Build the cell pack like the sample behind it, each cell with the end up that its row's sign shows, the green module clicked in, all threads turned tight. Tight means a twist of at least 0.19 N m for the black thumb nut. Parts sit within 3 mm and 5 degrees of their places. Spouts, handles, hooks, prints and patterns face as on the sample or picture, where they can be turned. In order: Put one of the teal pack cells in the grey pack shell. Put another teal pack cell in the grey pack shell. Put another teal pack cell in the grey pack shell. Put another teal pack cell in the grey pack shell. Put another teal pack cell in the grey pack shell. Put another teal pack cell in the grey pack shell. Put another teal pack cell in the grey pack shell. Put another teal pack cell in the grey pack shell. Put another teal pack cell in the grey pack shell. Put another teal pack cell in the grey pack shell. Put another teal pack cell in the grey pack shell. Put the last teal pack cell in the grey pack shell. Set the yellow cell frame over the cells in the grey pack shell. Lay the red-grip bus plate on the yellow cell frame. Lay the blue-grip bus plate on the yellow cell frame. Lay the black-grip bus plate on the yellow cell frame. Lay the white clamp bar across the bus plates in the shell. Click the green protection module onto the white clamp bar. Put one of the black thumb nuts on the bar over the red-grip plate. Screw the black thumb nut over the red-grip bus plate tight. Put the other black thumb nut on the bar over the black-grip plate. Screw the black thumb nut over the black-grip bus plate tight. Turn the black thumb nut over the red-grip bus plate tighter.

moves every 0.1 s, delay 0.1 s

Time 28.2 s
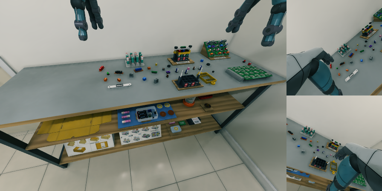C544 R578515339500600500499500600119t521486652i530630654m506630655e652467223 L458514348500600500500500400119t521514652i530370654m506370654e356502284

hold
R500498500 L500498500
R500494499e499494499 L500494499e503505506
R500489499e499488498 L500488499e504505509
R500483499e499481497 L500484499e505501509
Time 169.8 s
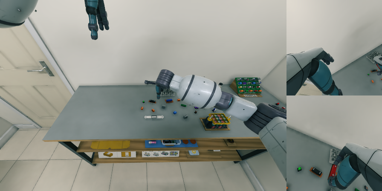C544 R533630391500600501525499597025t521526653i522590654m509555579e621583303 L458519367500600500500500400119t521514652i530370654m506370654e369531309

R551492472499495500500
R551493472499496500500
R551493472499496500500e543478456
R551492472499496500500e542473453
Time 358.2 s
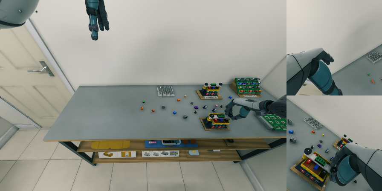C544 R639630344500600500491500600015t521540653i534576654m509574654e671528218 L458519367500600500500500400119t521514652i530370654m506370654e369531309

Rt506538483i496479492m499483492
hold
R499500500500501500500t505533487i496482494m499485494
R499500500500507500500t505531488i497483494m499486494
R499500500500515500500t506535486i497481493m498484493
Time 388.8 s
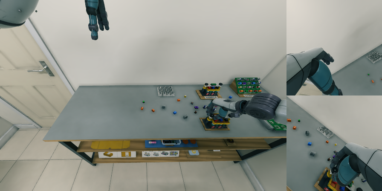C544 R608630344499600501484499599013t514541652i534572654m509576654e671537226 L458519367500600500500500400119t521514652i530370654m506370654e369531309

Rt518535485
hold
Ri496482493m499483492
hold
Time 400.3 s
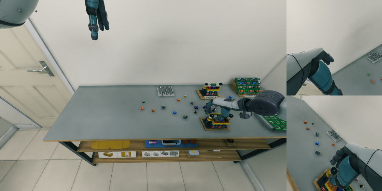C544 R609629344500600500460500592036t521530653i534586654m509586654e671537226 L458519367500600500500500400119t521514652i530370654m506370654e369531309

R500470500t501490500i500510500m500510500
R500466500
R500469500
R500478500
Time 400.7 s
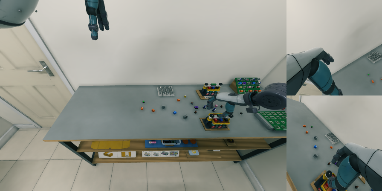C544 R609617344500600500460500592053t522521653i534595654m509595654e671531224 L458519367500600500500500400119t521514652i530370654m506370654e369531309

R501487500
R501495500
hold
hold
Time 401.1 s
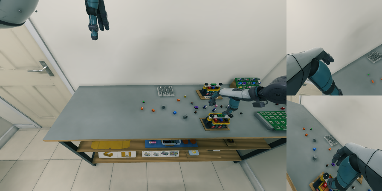C544 R609611344500600500460500592056t522520653i534596654m509597654e671529222 L458519367500600500500500400119t521514652i530370654m506370654e369531309

hold
hold
hold
hold
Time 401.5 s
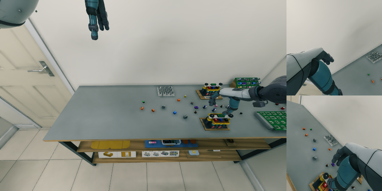C544 R609611344500600500460500592056t522520653i534596654m509597654e671529222 L458519367500600500500500400119t521514652i530370654m506370654e369531309

hold
hold
hold
hold
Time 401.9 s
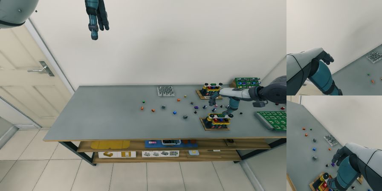C544 R609611344500600500460500592056t522520653i534596654m509597654e671529222 L458519367500600500500500400119t521514652i530370654m506370654e369531309

done
